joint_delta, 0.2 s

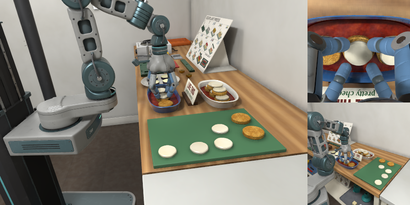R joints -16 -6 -12 135 0 57 -34, 444 137 44, 0 0 -100, 56 83 0, 45, tips 0 -32 157, 32 0 157, 0 32 158, -32 0 158. Torso joints 503. Base. Camera 497 -712 390, -10 90 -42, 99 7 -8

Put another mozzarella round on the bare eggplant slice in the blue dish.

R513501487466500546486516t500492500i508500500m500508500r492500500 B500500500
